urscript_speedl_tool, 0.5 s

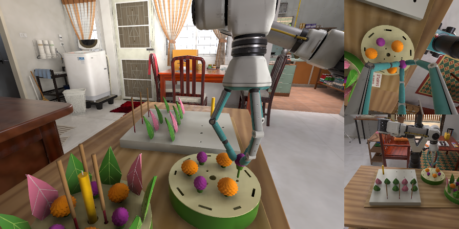R 142 214 310, 1 99 -14, 89 -7 -45, 15, tips 0 -12 197, 16 9 199, -10 6 198. Camera 1105, 0 35 94, 100 0 0

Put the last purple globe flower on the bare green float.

speedl(in_tool([0.000, -0.001, 0.004, 0.00, 0.00, 0.00]), a=5)
rq_move(208)
set_thumb([0.000, 0.000, 0.000])
set_index([0.000, 0.000, 0.000])
set_middle([0.000, 0.000, 0.000])
